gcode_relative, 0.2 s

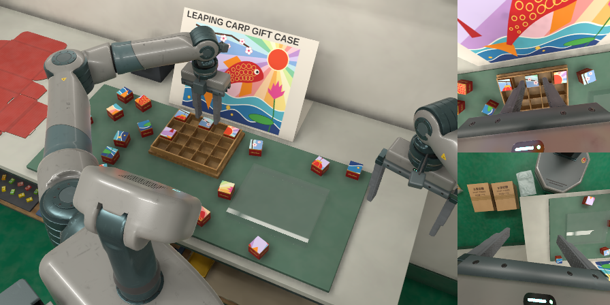R 579 -160 1051, 0 0 -100, -12 99 0, 128. L 601 463 874, 0 0 -100, 34 -94 0, 48. Base. Camera -91 -339 1921, 46 47 -75, 71 -70 -1

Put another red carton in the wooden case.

T2 G91 G1 X12.7 Y-29.0 Z11.9
